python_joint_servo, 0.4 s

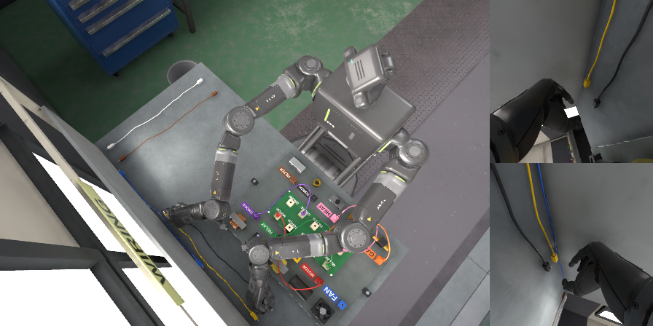R joints 102 8 -115 47 46 -74 34, 747 -232 69, 2 -78 -62, 100 3 0, 16, tips 15 25 124, 15 69 125, 6 44 74, -10 40 66, -21 39 59. L joints 86 12 -76 52 13 -89 23, 726 245 70, -5 79 -61, -100 -5 1, 16, tips 15 -25 124, 15 -69 125, 6 -43 74, -10 -40 66, -21 -39 60. Torso joints 194. Base. Camera 686 107 1169, -22 -25 -94, -72 69 -1
right.servo_j([1.783, 0.139, -1.999, 0.829, 0.811, -1.299, 0.598])
right.gripper.move(0.016)
right.move_thumb(0.015, 0.025, 0.124)
right.move_index(0.015, 0.069, 0.125)
right.move_middle(0.006, 0.044, 0.074)
right.move_ring(-0.010, 0.040, 0.066)
right.move_little(-0.021, 0.039, 0.059)
left.servo_j([1.509, 0.201, -1.320, 0.906, 0.223, -1.555, 0.394])
left.gripper.move(0.016)
left.move_thumb(0.015, -0.025, 0.124)
left.move_index(0.015, -0.069, 0.125)
left.move_middle(0.006, -0.043, 0.074)
left.move_ring(-0.010, -0.040, 0.066)
left.move_little(-0.021, -0.039, 0.060)
torso.move(0.194)
base.move(0.000, 0.000, 0.000)

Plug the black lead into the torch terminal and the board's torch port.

right.servo_j([1.711, 0.122, -2.008, 0.782, 0.767, -1.257, 0.633])
right.move_thumb(0.015, 0.024, 0.124)
left.servo_j([1.453, 0.180, -1.332, 0.851, 0.187, -1.490, 0.439])
left.move_index(0.015, -0.068, 0.125)
left.move_ring(-0.010, -0.041, 0.066)
left.move_little(-0.021, -0.039, 0.059)
